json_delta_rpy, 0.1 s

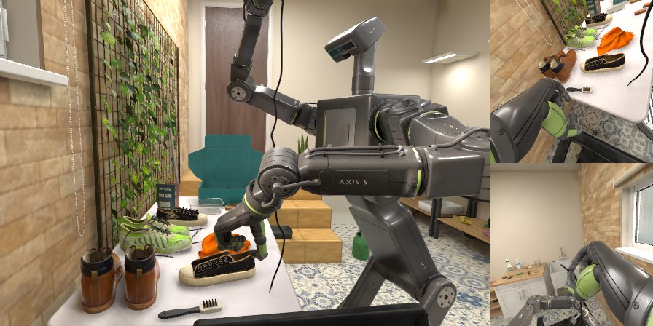R 328 112 786, -31 81 -50, 66 56 50, 0, tips 18 38 107, 19 52 108, 6 45 63, -10 43 56, -22 42 51. L 471 258 199, -14 -10 -98, -57 82 0, 16, tips 17 -25 107, 17 -69 108, 6 -44 74, -10 -40 66, -22 -39 60. Base. Camera 643 811 467, -29 -95 -13, -96 29 2

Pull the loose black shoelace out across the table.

{"right": {"position": {"x": 1.2, "y": 2.8, "z": -0.8}}}
